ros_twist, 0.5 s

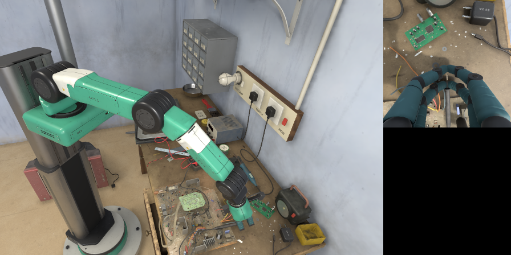R 774 53 23, 26 21 -94, 63 -78 0, 0, tips 18 -5 147, 18 5 148, -18 8 147, -18 -9 146. Camera 765 -450 779, -32 73 -61, 90 43 5

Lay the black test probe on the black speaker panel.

twist: {linear: {x: 0.001, y: 0.000, z: 0.069}, angular: {x: 0.01, y: 0.00, z: 0.00}}
gripper: {position: 0.000}
thumb: {thumb_x: 0.000, thumb_y: 0.000, thumb_z: 0.000}
index: {index_x: 0.000, index_y: 0.000, index_z: 0.000}
middle: {middle_x: 0.000, middle_y: 0.000, middle_z: 0.000}
ring: {ring_x: 0.000, ring_y: 0.000, ring_z: 0.000}
